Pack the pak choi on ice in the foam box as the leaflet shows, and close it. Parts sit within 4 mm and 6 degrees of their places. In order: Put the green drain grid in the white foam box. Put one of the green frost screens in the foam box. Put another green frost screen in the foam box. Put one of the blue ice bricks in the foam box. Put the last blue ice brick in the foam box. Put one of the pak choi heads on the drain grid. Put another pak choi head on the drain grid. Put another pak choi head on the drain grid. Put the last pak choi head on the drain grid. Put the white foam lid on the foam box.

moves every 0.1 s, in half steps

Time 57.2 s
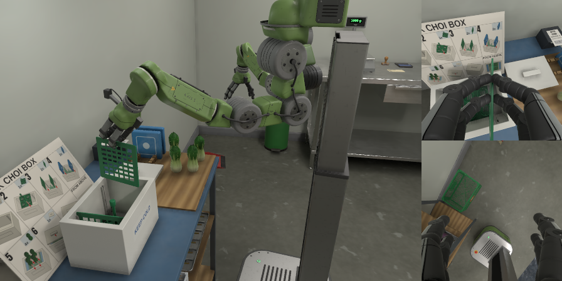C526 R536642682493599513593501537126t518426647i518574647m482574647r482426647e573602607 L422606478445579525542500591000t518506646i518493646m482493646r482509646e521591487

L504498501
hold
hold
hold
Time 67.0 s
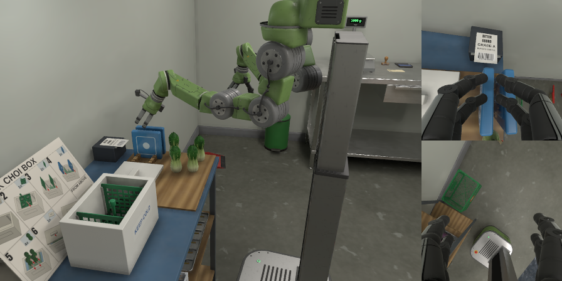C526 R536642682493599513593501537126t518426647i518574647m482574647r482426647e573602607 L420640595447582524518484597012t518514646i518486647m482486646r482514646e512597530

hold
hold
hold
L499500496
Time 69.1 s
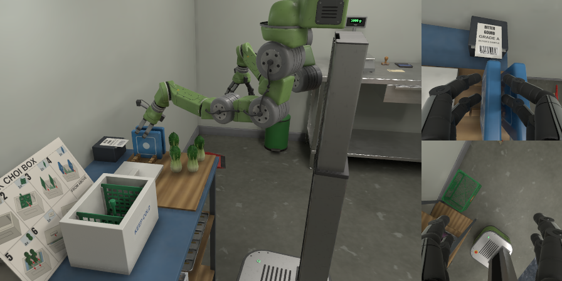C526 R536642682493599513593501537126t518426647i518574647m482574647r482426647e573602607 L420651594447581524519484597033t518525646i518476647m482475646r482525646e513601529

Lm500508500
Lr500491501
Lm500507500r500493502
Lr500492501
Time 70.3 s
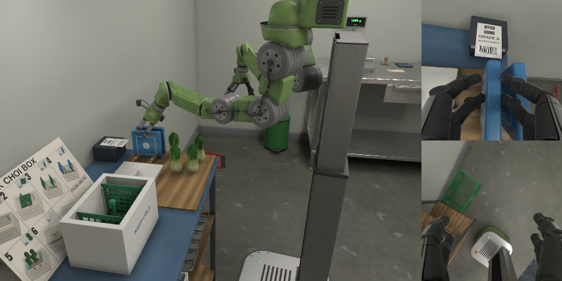C526 R536642682493599513593501537126t518426647i518574647m482574647r482426647e573602607 L420652594447581523519484597033t518525646i518476647m482483647r482521648e512601529

L501492496
L501480496
L501458498
L502434501
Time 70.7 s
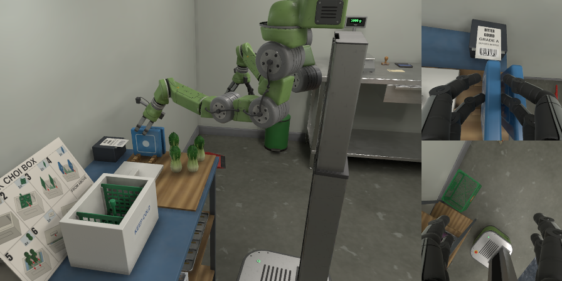C526 R536642682494599513593501537126t518426647i518574647m482574647r482426647e573602607 L420647594447581523519484597033t518525646i518476647m482483647r482521648e513600529

L503424499
L503432497
L503456497
hold
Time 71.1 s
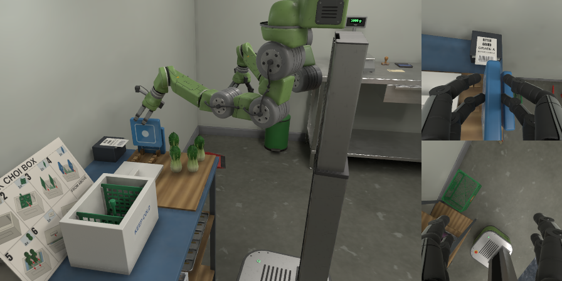C526 R536642682493599513593501537126t518426647i518574647m482574647r482426647e573602607 L420636594447581524519484597033t518525646i518476647m482483647r482521648e512596530

L501496496
hold
hold
L504490495
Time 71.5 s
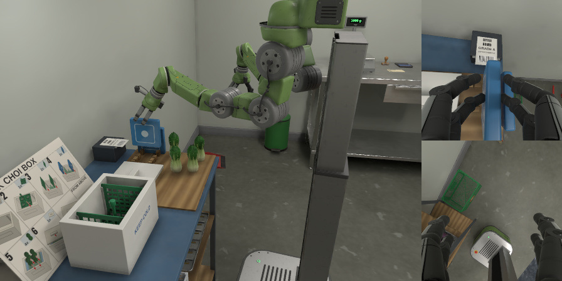C526 R536642682494599513593501537126t518426647i518574647m482574647r482426647e573602607 L420636594447581524519484597033t518525646i518476647m482483647r482521648e512596530

L504484489
L503476478
L503470465
L502460448
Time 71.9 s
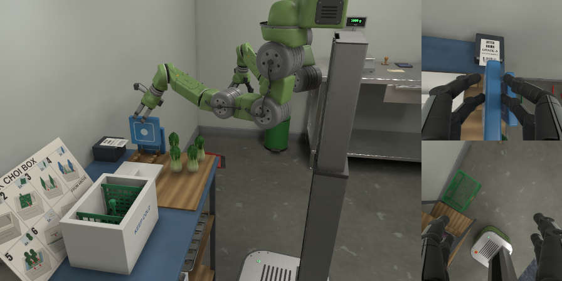C526 R536642682493599513593501537126t518426647i518574647m482574647r482426647e573602607 L420632589447581524519484597033t518525646i518476647m482483647r482521648e513596528

L503454432498500499500
L504450415
L505450407498500499500
L505454401498500499500
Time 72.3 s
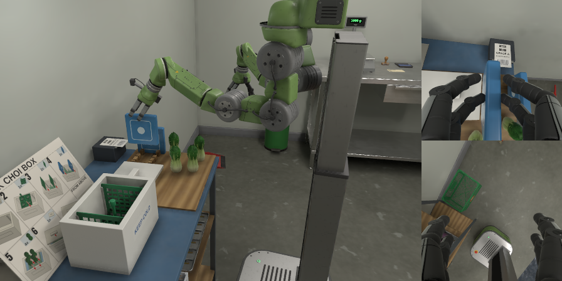C526 R536642682493599513593501537126t518426647i518574647m482574647r482426647e573602607 L420622572446581523519485597033t518525646i518476647m482483647r482521648e516595520

L504456398496500499500
L502460396
L503460394496498499500
L505464394
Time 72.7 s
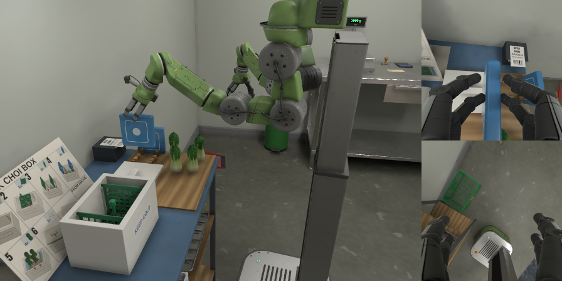C526 R536642682493599513593501537126t518426647i518574647m482574647r482426647e573602607 L421614551447582521518487597033t518525646i518476647m482483647r482521648e519594511

L505466394496500501500
L505470392
L505470392
L504474392498498499500
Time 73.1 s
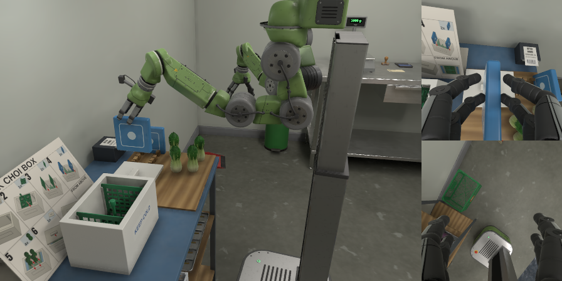C526 R536642682493599513593501537126t518426647i518574647m482574647r482426647e573602607 L421608529446582520519488598033t518525646i518476647m482483647r482521648e522593504

L503476394496498501500
L505482394
L505484392496500499500
L505490392496500499500
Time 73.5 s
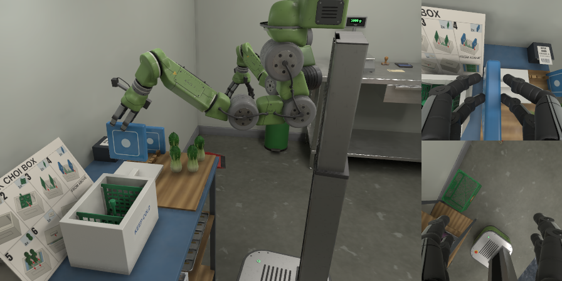C526 R536642682493599513593501537126t518426647i518574647m482574647r482426647e573602608 L422605507446582518519491598033t518525646i518476647m482483647r482521648e523593498

L504494396
L505502407497500501500
L506508418
L505510434498498499500
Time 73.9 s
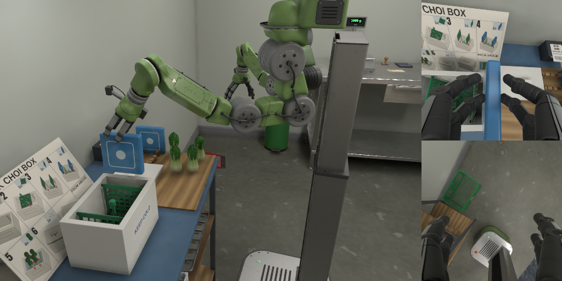C526 R536641682493599513593501537126t518426647i518574647m482574647r482426647e573602608 L422607488446582517519492598033t518525646i518476647m482483647r482521648e522592492

L503508451496498499500
L503506472
L504504487
L504498495
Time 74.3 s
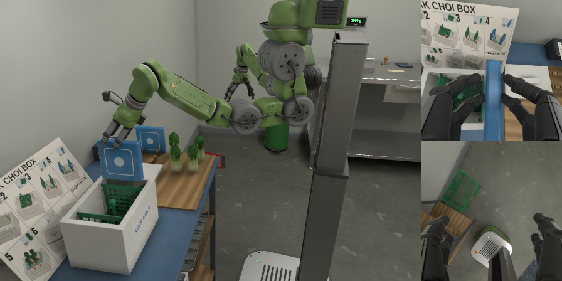C526 R536642682494599514593501537126t518426647i518574647m482574647r482426647e573602608 L422609482446583516518493598033t518525646i518476647m482483647r482521648e522593490

L505496497
L504496499
hold
hold
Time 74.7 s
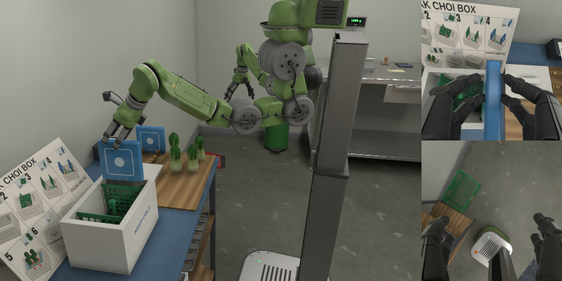C526 R536642682493599514593501537126t518426647i518574647m482574647r482426647e573602607 L422609482446583516518493598033t518525646i518476647m482483647r482521648e522593490

hold
L504496501
L506494502
hold
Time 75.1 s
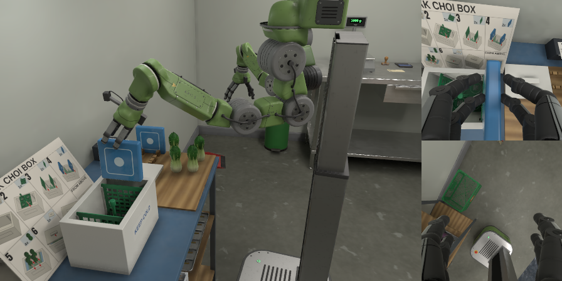C526 R536642682494599514593501537126t518426647i518574647m482574647r482426647e573602607 L422609482446583516518493598033t518525646i518476647m482483647r482521648e522593490

hold
hold
hold
L503498499502500501500
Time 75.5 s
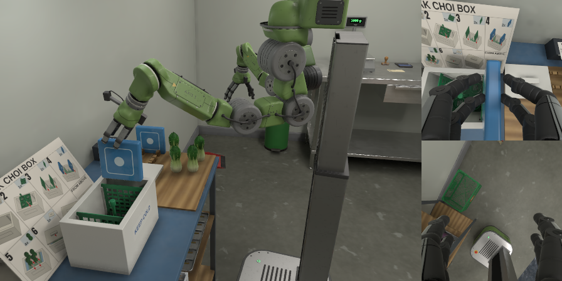C526 R536642682493599514593501537126t518426647i518574647m482574647r482426647e573602607 L422609482446583516518493598033t518525646i518476647m482483647r482521648e522593490

L504500499504502499500
L504502499504502499500
L504500499504500499500
L504502499507500498500
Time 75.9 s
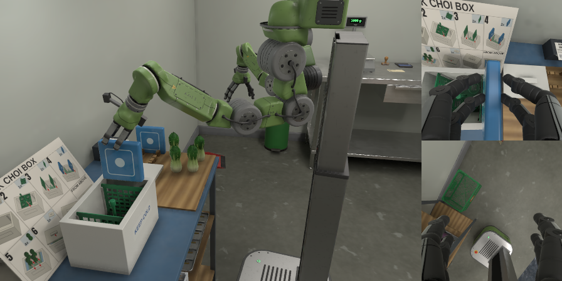C526 R536642682493599514593501537126t518426647i518574647m482574647r482426647e573602608 L423610482446582519519489598033t518525646i518476647m482483647r482521648e522593490

L504502499507502498500
L503500497504502499500
L503498497504500499500
Le483534493
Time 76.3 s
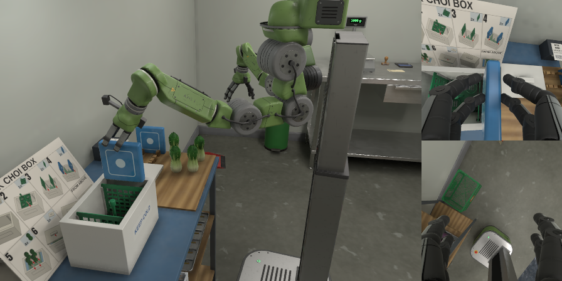C526 R536642682493599513593501537126t518426647i518574647m482574647r482426647e573602608 L423610482447582523519485597033t518525646i518476647m482483647r482521648e522593489

hold
L504496501
hold
Le492518498
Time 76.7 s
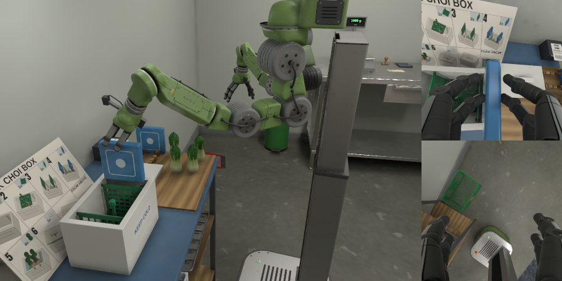C526 R536642682494599514593501537126t518426647i518574647m482574647r482426647e573602607 L423610482447582523519485597033t518525646i518476647m482483647r482521648e521595489

hold
hold
L503498497498500499500
L503500497496500501500
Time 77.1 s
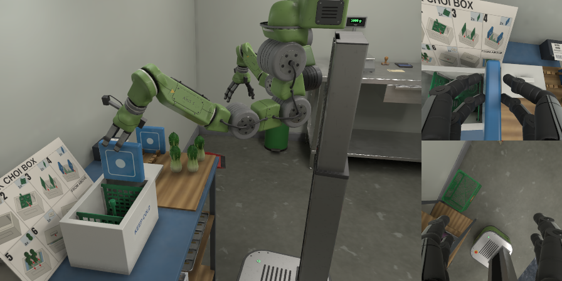C526 R536642682493599514593501537126t518426647i518574647m482574647r482426647e573602607 L423611482447582522519486597033t518525646i518476647m482483647r482521648e520596488

L503504497
L504510499
L504514499
L504518501
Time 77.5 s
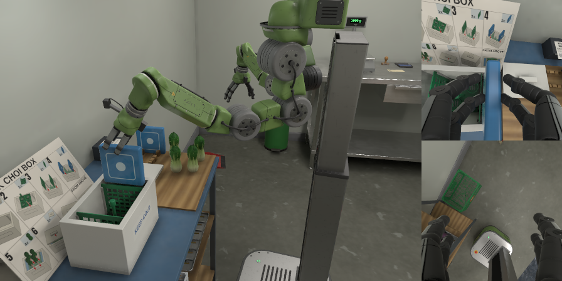C526 R536642682493599514593501537126t518426647i518574647m482574647r482426647e573602607 L423614482447582521519487597033t518525646i518476647m482483647r482521648e521598489

L504526501
L504538501
L504556501
L503572503
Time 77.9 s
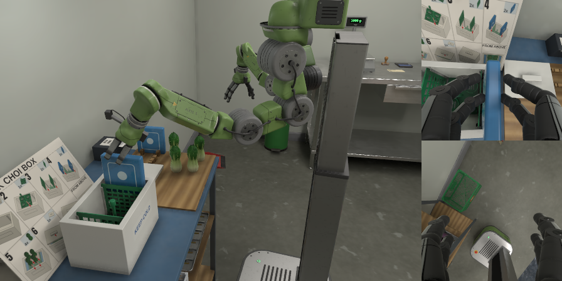C526 R536642682493599513593501537126t518426647i518574647m482574647r482426647e573602607 L423624482447582521519487597033t518525646i518476647m482483647r482521648e523601490

L504574501
L504568499
L503552499
L504536499
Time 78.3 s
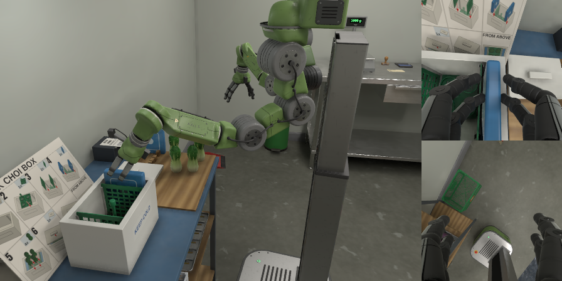C526 R536642682493599514593501537126t518426647i518574647m482574647r482426647e573602608 L423638482447582521519487597033t518525646i518476647m482483647r482521648e527607491

L504520499
L504512499
hold
L502500501
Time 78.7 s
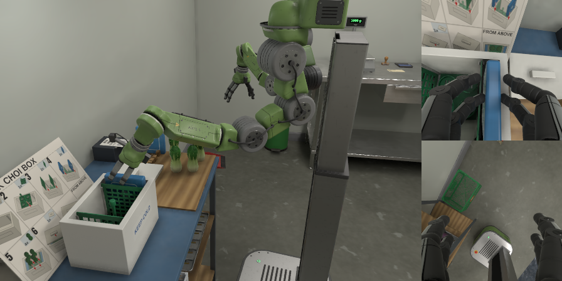C526 R536642682493599514593501537126t518426647i518574647m482574647r482426647e573602607 L423640482447582521519487597033t518525646i518476647m482483647r482521648e528609491

hold
hold
Lm500490500r500509500e499514497
Lr500511500
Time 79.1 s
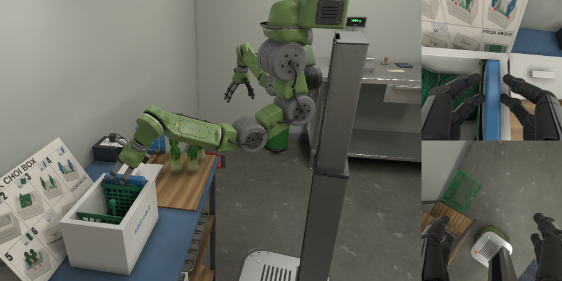C526 R536642682493599513593501537126t518426647i518574647m482574647r482426647e573602608 L423640482447582521519487597033t518525646i518476647m482480647r482523648e527609491

Lm500491499r500511500
L504502499m500489499r500509499
Lm500493500r500502499
Lm500496500
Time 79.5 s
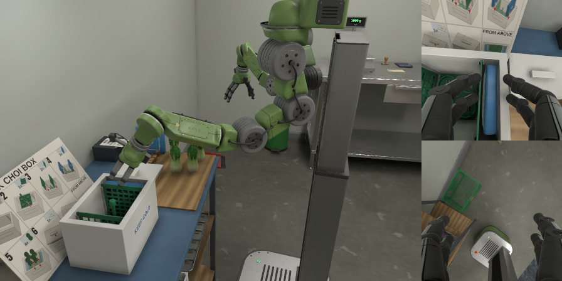C526 R536642682493599513593501537126t518426647i518574647m482574647r482426647e573602608 L423640482447582521519487597033t518525646i518476647m482469647r482532647e527610491

hold
hold
Lr500499499
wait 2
L499498510
L495498522
L492498531
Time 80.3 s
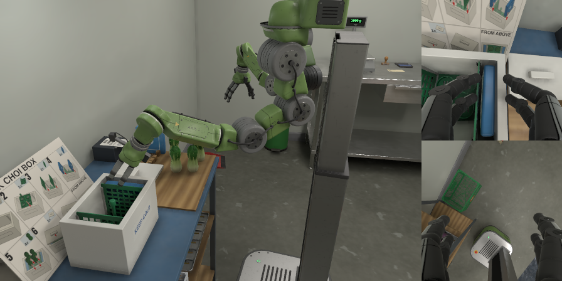C526 R536642682493599514593501537126t518426647i518574647m482574647r482426647e573602608 L422640484447582521519487597033t518525646i518476647m482469647r482531646e527609491

L491498535
L492498531
L494500525
L498508514
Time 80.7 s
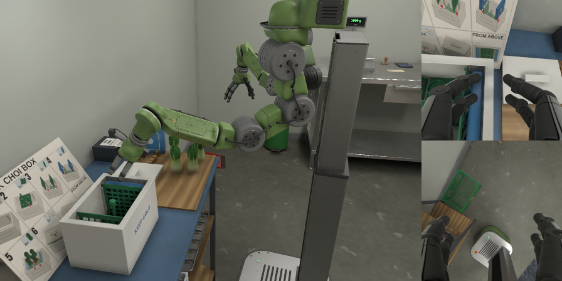C526 R536642682493599513593501537126t518426647i518574647m482574647r482426647e573602608 L420640491447582521519488597033t518525646i518476647m482469647r482531646e526609493

L503518503
L504520499
L503516497
L503516499
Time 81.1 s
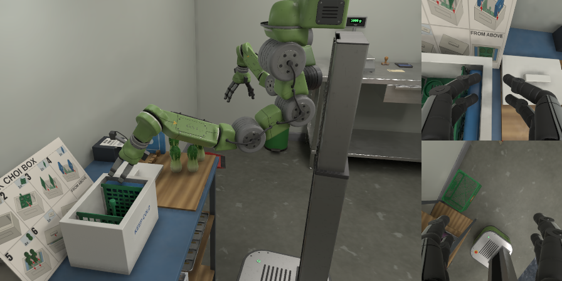C526 R536641682493599513593501537126t518426647i518574647m482574647r482426647e573602608 L420643491447582521519488597033t518525646i518476647m482470646r482531646e527610493

L504518499m500497501
L504518499m500495503
L506518500m500496503
hold
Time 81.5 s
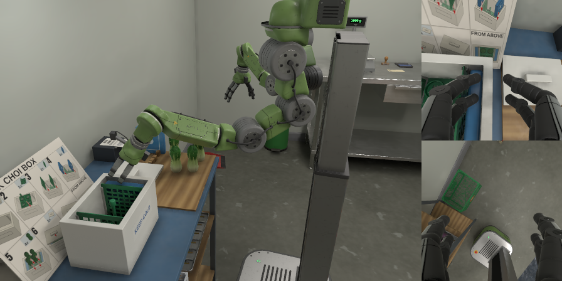C526 R536642682493599513593501537126t518426647i518574647m482574647r482426647e573602608 L420643491446582520519489597033t518525646i518476647m482471646r482531646e527611493

L507520498m500494502
L507520498m500493502
L509520499m500492502
Lm500491502
L509520497503500497500m500491502
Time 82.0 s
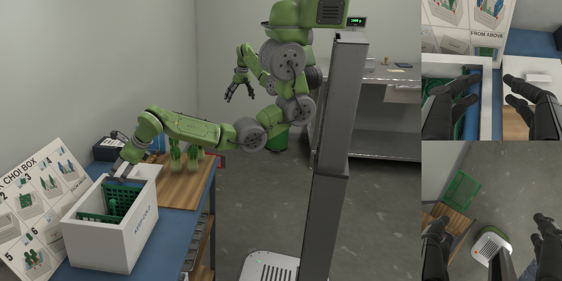C526 R536642682493599513593501537126t518426647i518574647m482574647r482426647e573602608 L421643491446582520520489597033t518525646i518476647m482470646r482531646e528611493

Lm500491502
Lm500491502
L505520497
hold
Lm500492502
L505520497m500493502
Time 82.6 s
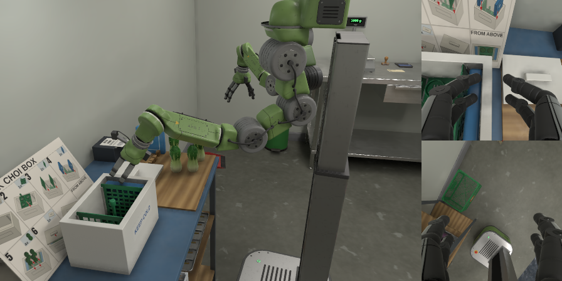C526 R537642682493599513593501537126t518426647i518574647m482574647r482426647e573602608 L421643491446582520520489597033t518525646i518476647m482469646r482531646e528611493

L507520498
Lm500494502
L508520496
L509520497m500495502
L509520497
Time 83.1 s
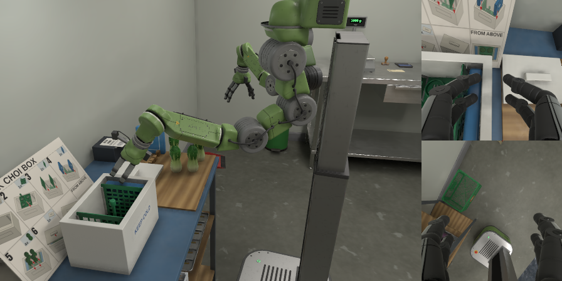C526 R536642682493599513593501537126t518426647i518574647m482574647r482426647e573602608 L422643491446581520520489597033t518525646i518476647m482469646r482531646e528611493

L509520497
L509520497m500495502
hold
L508518496
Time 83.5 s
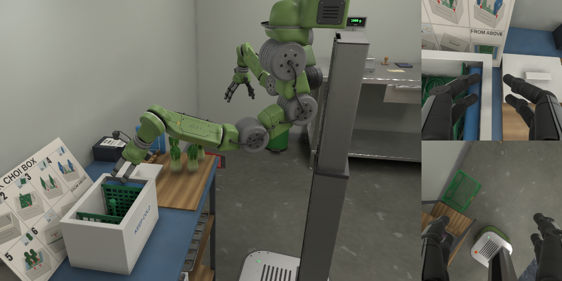C526 R537642682493599513593501537126t518426647i518574647m482574647r482426647e573602608 L422643491446582520520489597033t518525646i518476647m482470646r482531646e529611494

L507512498
L507504498
L505494497m500494502
L503486497
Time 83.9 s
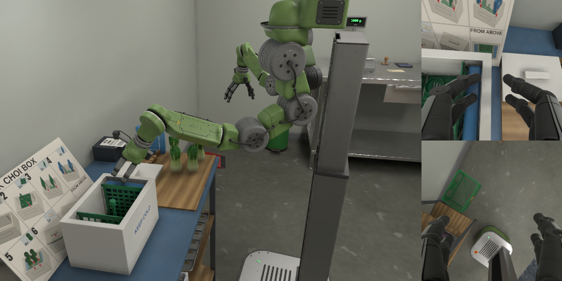C526 R536642682493599513593501537126t518426647i518574647m482574647r482426647e573602608 L423642491447582521520488597033t518525646i518476647m482467648r482531646e529611494

L503480497
L503480499m500502499
L503486499m500504498
hold
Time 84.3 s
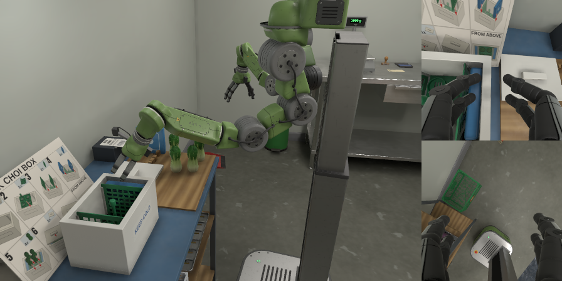C526 R536641682493599513593501537126t518426647i518574647m482574647r482426647e573602608 L423639491447582521519488597033t518525646i518476647m482466647r482531646e529609493

Lm500502499
Lm500501500
hold
hold
L503500499
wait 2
L502486501m500505500r500495500
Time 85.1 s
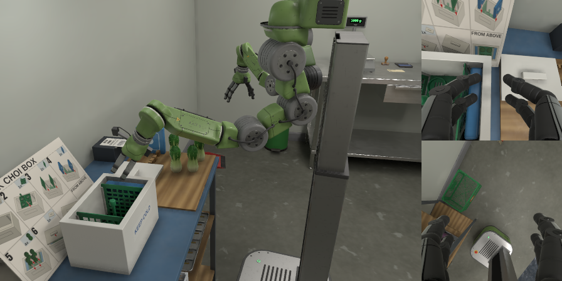C526 R536641682493599513593501537126t518426647i518574647m482574647r482426647e573602608 L423639491447582521519487597033t518525646i518476647m482469647r482531646e529609493

L500472506
L501468530m500505500
L502474558497500501500t500499500i500503499m500502500
L503482587t500495499i500508498m500507498r500494499
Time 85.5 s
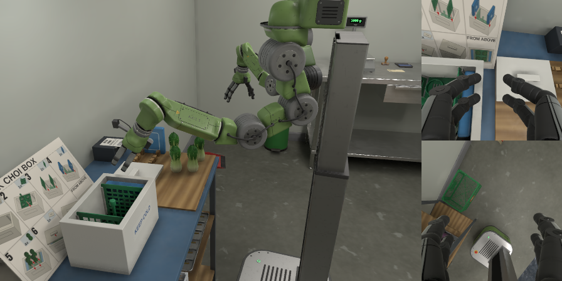C526 R536641682493599514593501537126t518426647i518574647m482574647r482426647e573602608 L423634497447582520519488597033t518524646i518476647m482474647r482526646e528608495

L502486606497500501500t500500501i500501500m500502500r500499500
L502494612497500501500i500497501
L502498612497500501500t500503501r500501501
L502500612497500501500t500501500
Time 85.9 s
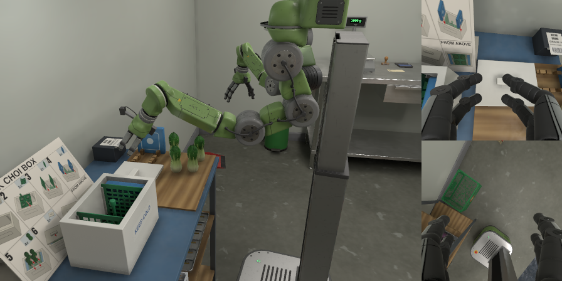C526 R536642682493599513593501537126t518426647i518574647m482574647r482426647e573602608 L423632520446582518519491598032t518524647i518477647m482476646r482525646e529607500

L502502612497502501500i500499500
L502504612497502501500
L502506610497500501500
L502506610497500501500
